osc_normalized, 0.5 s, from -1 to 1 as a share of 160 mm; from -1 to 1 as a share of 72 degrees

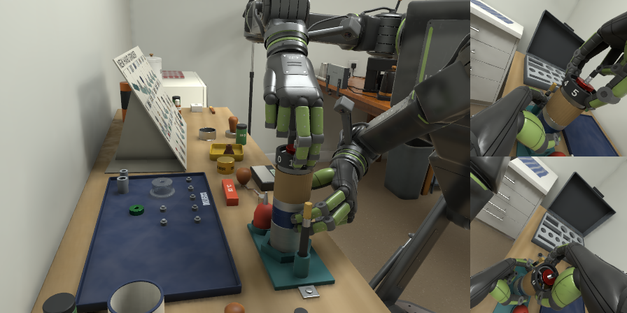R 520 26 175, 0 -1 -100, 45 89 -1, 52, tips 16 13 124, 24 80 125, 7 81 125, -10 43 56, -22 42 51. L 519 24 75, 90 -23 -37, -24 -97 0, 47, tips 15 -16 124, 24 -79 126, 6 -79 126, -10 -43 56, -22 -42 50. Base. Camera 859 405 350, -49 -80 -35, -86 51 3

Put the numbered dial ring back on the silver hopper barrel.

[-0.004, -0.003, -0.047, 0.000, 0.000, 0.000, 0.22, 0.000, 0.000, 0.000, 0.000, 0.000, 0.000, 0.000, 0.000, 0.000, 0.000, 0.000, 0.000, 0.000, 0.000, 0.000, 0.005, 0.003, -0.003, 0.000, 0.000, 0.000, 0.32, 0.000, 0.000, 0.000, 0.000, 0.000, 0.000, 0.000, 0.000, 0.000, 0.000, 0.000, 0.000, 0.000, 0.000, 0.000, 0.000, 0.000, 0.000]
